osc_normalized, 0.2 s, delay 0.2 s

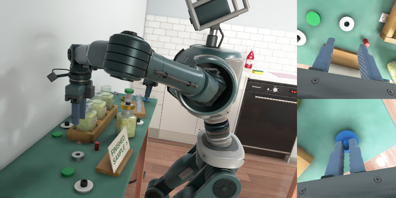R 294 -492 40, 14 -6 -99, -39 -92 0, 10. L 435 227 152, 0 0 -100, 0 -100 0, 40. Base. Camera 145 936 485, 9 -95 -31, -98 -13 11

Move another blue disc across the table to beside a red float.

[0.026, 0.175, 0.179, 0.000, 0.000, 0.000, 0.88, 0.000, 0.000, 0.000, 0.000, 0.000, 0.000, 0.28, 0.000, 0.000, 0.000]
